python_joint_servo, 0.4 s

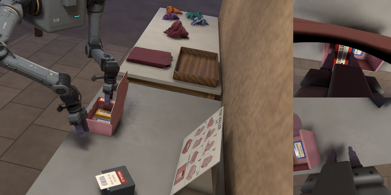R joints 64 51 -100 101 -42 -26 100, 477 -223 106, 30 16 -94, 46 -89 -1, 40. L joints -4 0 -28 106 -6 -103 61, 361 61 113, 0 0 -100, 47 -88 0, 44. Torso joints 546. Base. Camera 1333 -995 1013, -48 71 -51, 78 62 12
right.servo_j([1.124, 0.889, -1.744, 1.762, -0.726, -0.451, 1.747])
right.gripper.move(0.040)
left.servo_j([-0.061, 0.005, -0.484, 1.859, -0.104, -1.802, 1.072])
left.gripper.move(0.044)
torso.move(0.546)
base.move(0.000, 0.000, 0.000)

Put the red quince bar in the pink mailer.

left.servo_j([-0.063, 0.024, -0.491, 1.723, -0.100, -1.657, 1.069])
left.gripper.move(0.034)
